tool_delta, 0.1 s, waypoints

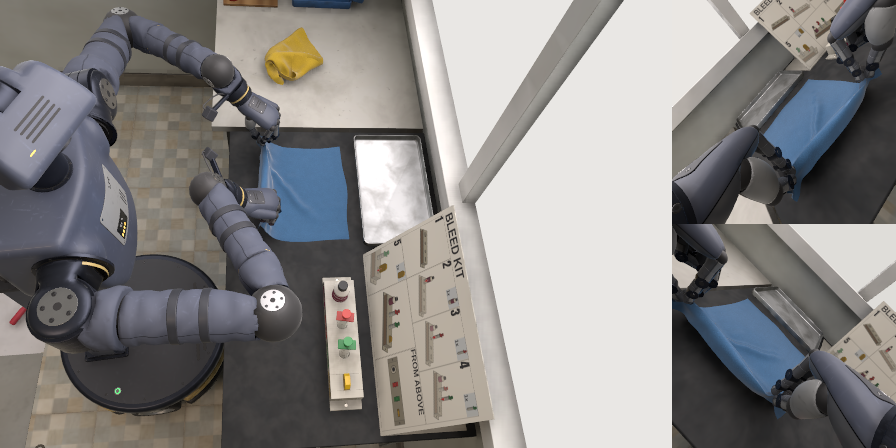R -53 1101 564, 5 100 1, 95 -5 29, 0, tips 16 39 126, 25 50 125, 6 49 125, -10 43 56, -22 42 51. L -65 1100 777, 5 100 -2, -96 5 29, 0, tips 17 -34 123, 22 -43 123, 7 -45 124, -10 -43 56, -22 -41 51. Base. Camera 1995, 10 89 44, 99 -11 0

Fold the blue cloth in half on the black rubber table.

R485550463501501501500t501522491i496491496m500491495r500500500l500500501 L485451472500500500500t500485495i499504498m498506497r500500500l501500500 B500500501
